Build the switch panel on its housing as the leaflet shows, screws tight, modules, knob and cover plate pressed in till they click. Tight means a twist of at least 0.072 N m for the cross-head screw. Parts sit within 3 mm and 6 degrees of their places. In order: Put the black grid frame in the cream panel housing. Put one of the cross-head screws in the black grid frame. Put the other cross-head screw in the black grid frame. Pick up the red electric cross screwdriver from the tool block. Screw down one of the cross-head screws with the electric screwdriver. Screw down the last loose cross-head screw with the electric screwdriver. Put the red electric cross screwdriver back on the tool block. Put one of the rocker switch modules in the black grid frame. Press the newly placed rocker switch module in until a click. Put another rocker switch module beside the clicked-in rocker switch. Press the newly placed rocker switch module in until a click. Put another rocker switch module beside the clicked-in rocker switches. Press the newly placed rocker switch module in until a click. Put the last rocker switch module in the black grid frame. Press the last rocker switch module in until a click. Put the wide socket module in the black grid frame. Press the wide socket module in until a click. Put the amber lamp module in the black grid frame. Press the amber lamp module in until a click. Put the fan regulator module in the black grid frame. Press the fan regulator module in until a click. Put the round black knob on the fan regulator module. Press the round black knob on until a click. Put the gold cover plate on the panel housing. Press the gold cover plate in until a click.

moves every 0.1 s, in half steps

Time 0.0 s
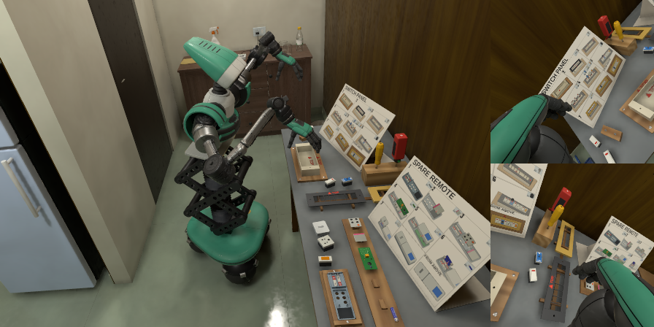C534 R540691548499600500596501474096t515488623i521606624m504606625r487607622l472604602e456688517 L537663671501600500404501528096t515512623i521394624m504394625r487393622l472396602e501655753

hold
R500494500 L499494502
R497482501e493478500 L497482501e509496496
R497466501e487458502 L496468502e513484494
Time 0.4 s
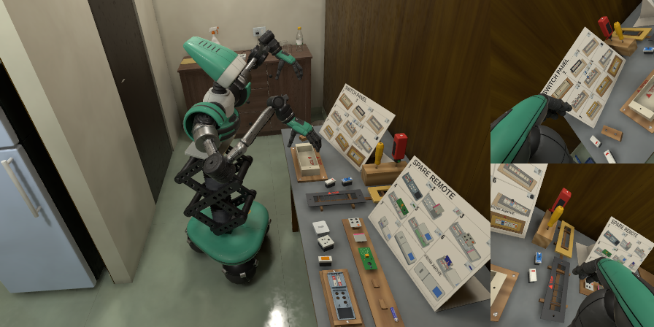C534 R540688548499600500596501474096t515488623i521606624m504606625r487607622l472604602e456686517 L537660671501600500404501528096t515512623i521394624m504394625r487393622l472396602e502655752

R496450500499500497500e483440504 L494454501499500497500e510470495
R496446502e487440506 L494446501e507462493
R497438501e491436506 L497440501e509458489
R500442500e494438506 L502444501e506458490
